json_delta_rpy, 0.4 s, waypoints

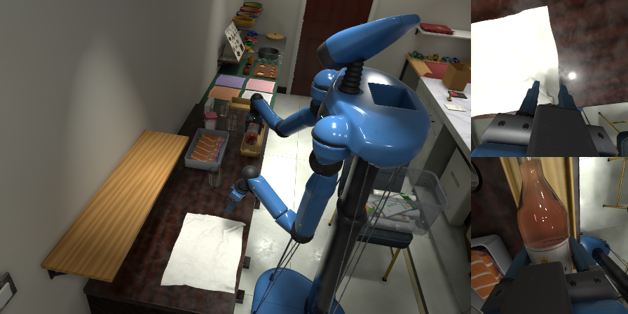R 415 -684 100, 0 0 -100, -100 -2 0, 75. L 415 42 106, 31 0 -95, -32 -94 -10, 40. Base. Camera 257 1257 1247, 11 -81 -57, -98 -18 7

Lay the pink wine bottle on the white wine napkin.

{"right": {"position": {"x": -1.8, "y": 75.3, "z": 46.7}, "rotation": {"roll": -5.7, "pitch": -0.3, "yaw": 10.1}, "grip": 0.69}, "left": {"position": {"x": -0.8, "y": 1.3, "z": 0.2}, "rotation": {"roll": -0.1, "pitch": -0.1, "yaw": 0.0}}, "base": {"forward": 0.0, "left": 0.1, "turn_left": 0.0}}
